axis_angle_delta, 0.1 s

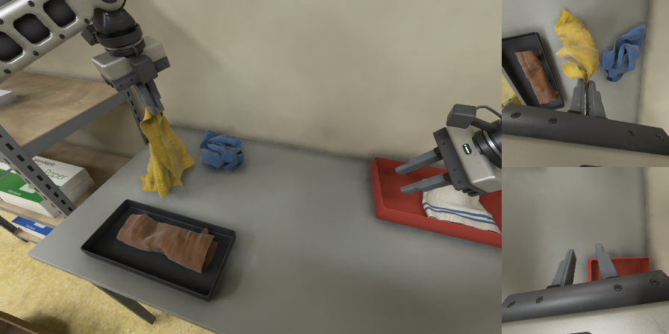R 429 -287 191, 29 44 -85, 95 -6 29, 33. L 541 234 273, 16 -4 -99, 77 -62 15, 5. Base. Head 3 43. Camera 123 4 495, 73 4 -68, 5 -100 0

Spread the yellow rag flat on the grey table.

right position: 0.0 0.0 0.0
left position: -0.2 -1.0 3.2; rotation: 0.09 -0.47 -0.88 7.4; gripper: 0.7
base: 0.0 0.0 0.0
